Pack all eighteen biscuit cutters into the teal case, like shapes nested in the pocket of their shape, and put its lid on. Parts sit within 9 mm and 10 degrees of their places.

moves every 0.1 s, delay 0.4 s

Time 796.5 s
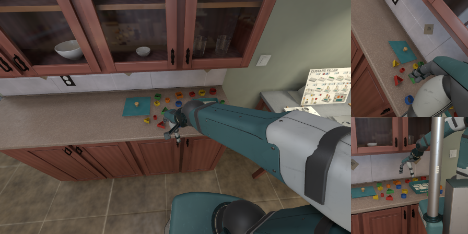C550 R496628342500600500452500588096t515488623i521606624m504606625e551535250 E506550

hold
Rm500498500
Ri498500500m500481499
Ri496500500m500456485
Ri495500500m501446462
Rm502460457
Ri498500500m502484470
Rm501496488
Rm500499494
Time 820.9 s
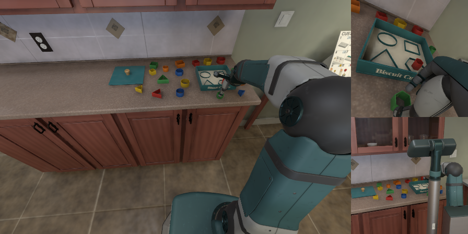C550 R560623397481598508540500591018t515523625i515570626m506544574e549538284 E506550

Rm500500498
R500500500500497498500
R499500501499494495500
R499500501497490493500
R498500501497488491500
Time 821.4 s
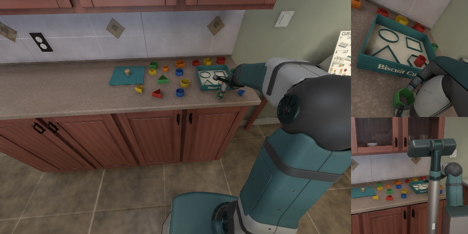C550 R560625397481598508540500591017t515524624i515568626m507544573e550538285 E506550

R498500500497486491500
R498499500498486490500
R498500501498486490500
R498500501499486490500
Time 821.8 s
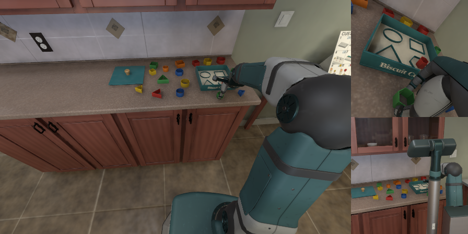C550 R560625397486599505532500595017t515524624i515568626m507544572e550539286 E506550

R498500500500486490500
R498500499500486490500
R498500499500487490500
R498500500501487490500
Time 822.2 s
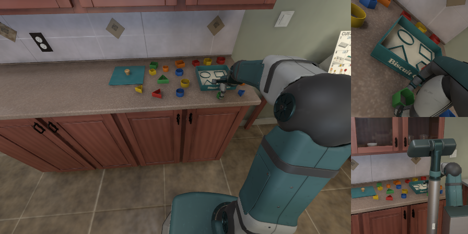C550 R559625397500600500512500599017t515524624i515568626m507544572e549539287 E506550

R498500499501487490500
R498500499502487490500
R498501499502488491500
R499500499502491493500
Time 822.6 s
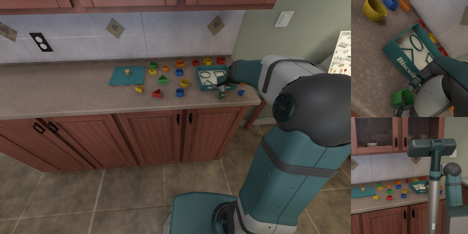C550 R559625397513599501494500600017t515524624i515568626m507544572e549539287 E506550

R499495499
R500489500500501501500
R501483501499506505500
R502480501498509507500
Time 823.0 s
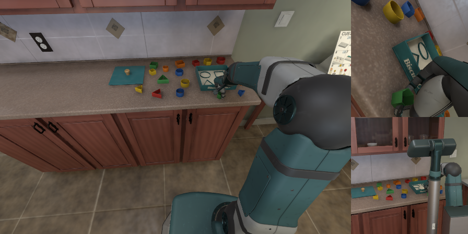C550 R559625397527596507474500597017t515524624i515568626m507544572e548538286 E506550

R502479501498510508500
R502481503498510507500
R505486510499508506500
R508491519499507504500
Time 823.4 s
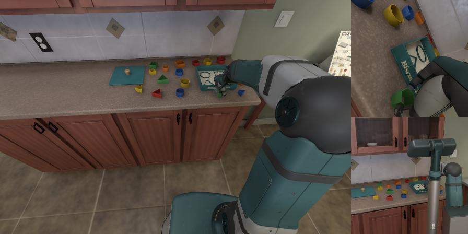C550 R559621397528596508473500596017t515524624i515568626m507544572e548538284 E506550

R513496531500505502500
R517499541500503501500
R518501544500502500500
R518502543500502500500
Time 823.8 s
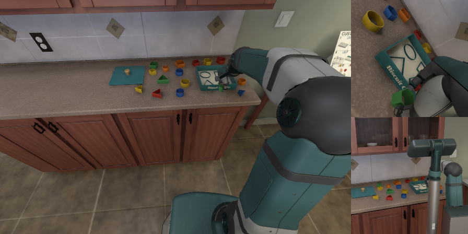C550 R560613399519598503486500599017t515524624i515568626m507544572e549538285 E506550

R515501534
R510501525501501499500
R505500513
R502500504
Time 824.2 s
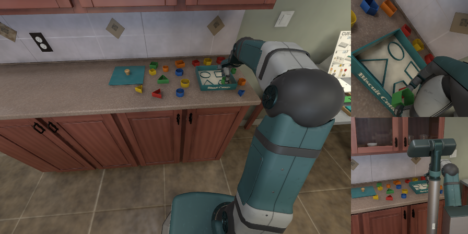C550 R566612415517599501492501600017t515524624i515568626m507544572e551544299 E506550

R501500500501500500500
hold
hold
R501506500500501500500
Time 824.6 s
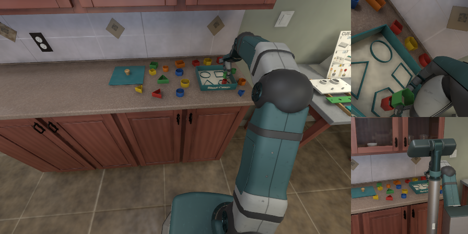C550 R570613426517599500493501600017t515524624i515568626m507544572e554551310 E506550

R501512500500501501500
R501514500
R500512500
R500512500
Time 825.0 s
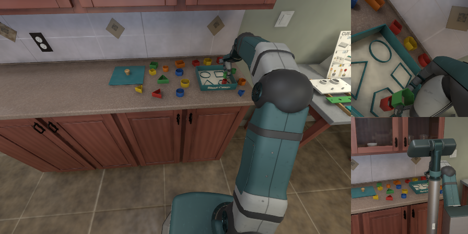C550 R571613426517599501493500600017t515524624i515568626m507544572e554551310 E506550

R499513501500499499500
R499513500500498499500
R499512500t499502500i500498500m500500499
R500507500t500501500i500499500
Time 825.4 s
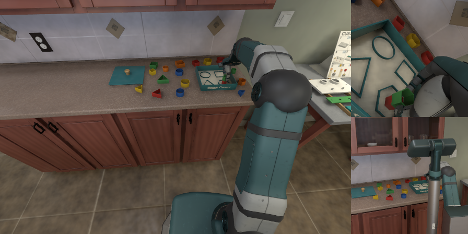C550 R571618426516599501494500600017t515524624i515568626m507544572e554552311 E506550

Rt500499500i500501500m500500501
Rt500497500i500504500m500500501
Rt500497500
Ri500504500
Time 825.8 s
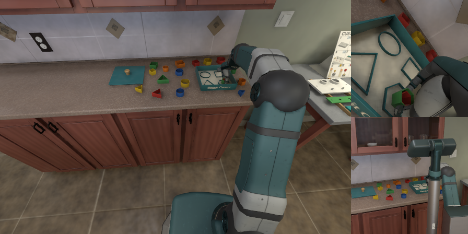C550 R571624426517598501493500600017t515524624i515568626m507544572e554552311 E506550

Rt501500500m500500501
hold
Rm500500501
hold
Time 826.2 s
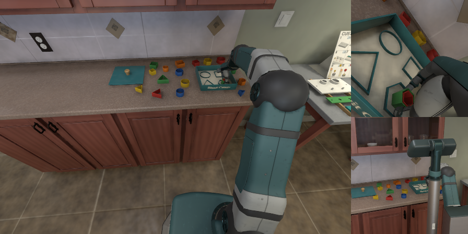C550 R571624426517598501493500600021t515521624i515571626m507544572e554552312 E506550

Rm500500501
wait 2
R500489500
R500478500
R500473499i500499500
R500477499
R500486500
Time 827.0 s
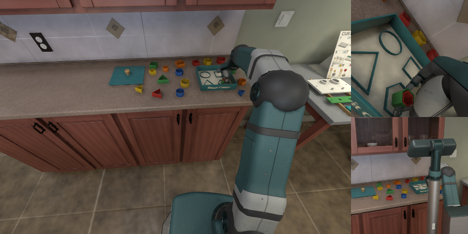C550 R571624426517598501493500600022t515521624i515573626m507544574e554552312 E506550

hold
hold
hold
hold
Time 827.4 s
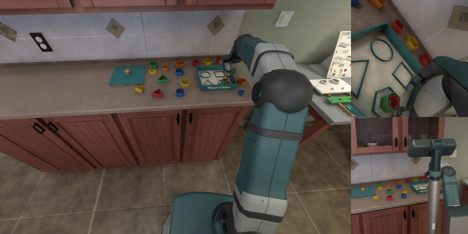C550 R571614426517598501493500600022t515521624i515573626m507544574e554551310 E506550

Rt500496501i501505501m499500504
Rt499486502i502514502m498505523
Rt500475500i505524500m497528543
Rt500473498i505525498m501552543
Rt500480497i505517497m502551525
Ri504509498m501535507
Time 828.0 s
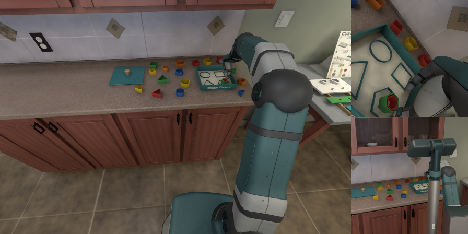C550 R571613426517598501493500600026t515519625i516576627m506543577e554551310 E506550

Rm501517500
hold
Rt500505501i500495501m500494499
R502500498500503502500t500516501i500488501m500488500
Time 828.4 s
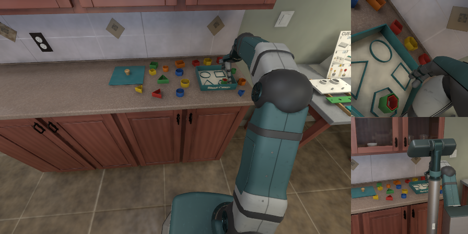C550 R571613426517598501493500600095t515489624i522604625m506595626e554551310 E506550

R504500495500507504500t500515501i500487500m500488500
R507500493500511507500t500512500i500489500m500487500
R508500491500513509500t500512500i500488500m500488500
R509501490501515509500t500513500i500487500m500488500
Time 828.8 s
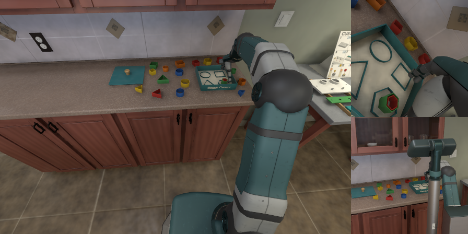C550 R571613426517599501493500600095t515491624i524602625m507601625e554551310 E506550

R509500489502515509500t500512500i500488500m500488500
R509500489502515509500t500510500i500489500m500488500
R509501489502515510500t501500500i500499500m500499500
R510501489503515509500t500501500i500499500m500501500
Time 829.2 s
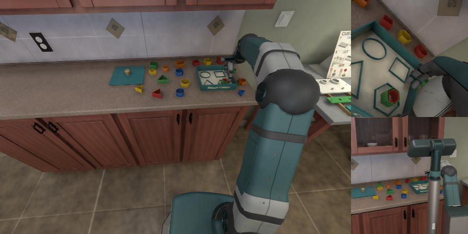C550 R573614423506600499510500599060t515509624i524585625m506585625e554550308 E506550

R510500489503515509500t500503500i500497500m500497500
R510500488504515509500m500495500
R509501488504515509500t500502500i500499500m500499500
R509501487505515509500t500502500i500499500m500499500
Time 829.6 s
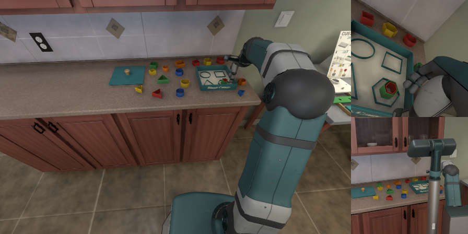C550 R576614418492600503532500595042t515518625i524575625m506575625e555547303 E506550

R510501487506515509500i500499500m500499500
R510501486506514508500
R509501486507514508500
R509502485508514508500
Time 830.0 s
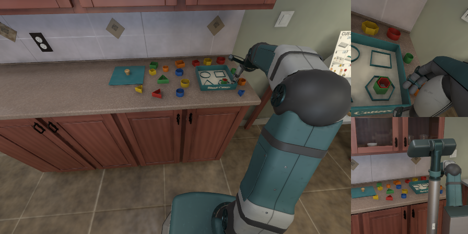C550 R579614414480597512553500585036t515521625i524572625m506573625e556544298 E506550

R510502485508514508500
R510502484509513508500
R510502484509512507500
R509502485509511507500
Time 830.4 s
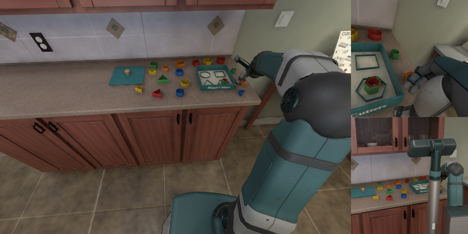C550 R583614408472592527570499572034t515522625i524571625m506571625e555541291 E506550

R508503488508509506500
R506507492505506504500
R504511495503503502500
R502508498
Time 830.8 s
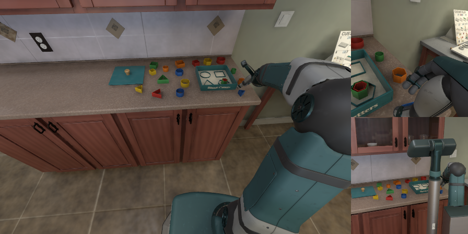C550 R586615403469585543581499559033t515522625i524571625m506571625e554538284 E506550

R501503499500500500500
hold
R500500500
R500501501
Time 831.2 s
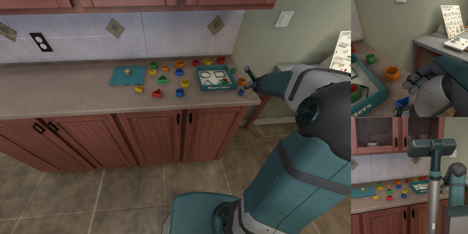C550 R588618399469579554586500550033t515522625i524571625m506571625e554537281 E506550

R503508502
R506515503500501500500
R505519503
R502517501
R500511500
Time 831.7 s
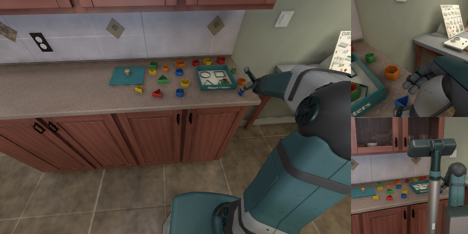C550 R589618400469579553586500550033t515522625i524571625m506571625e554537282 E506550

hold
hold
Rt500506500i500494500m500494500
Rt500502500i500499500m500499500
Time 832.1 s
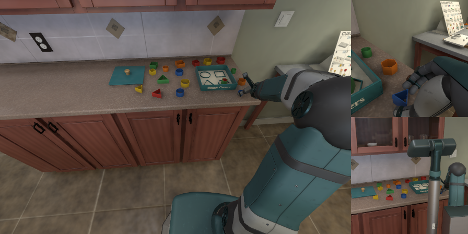C550 R590626401469579554587500550033t515522625i524571625m506571625e556539286 E506550

Rt500503500i500499500m500499500
Rt500505500i500495500m500495500
Ri500495500m500495500
Rt500505500i500494500m500495500
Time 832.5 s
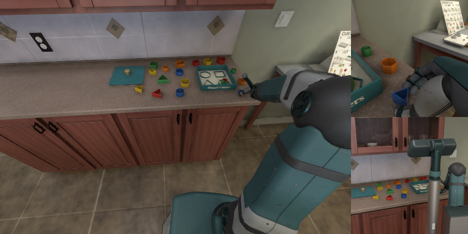C550 R590626401469579554587500550028t515525625i524568626m506568625e556539286 E506550

Rt500502499i500499499m500499499
Rm500499499
hold
hold
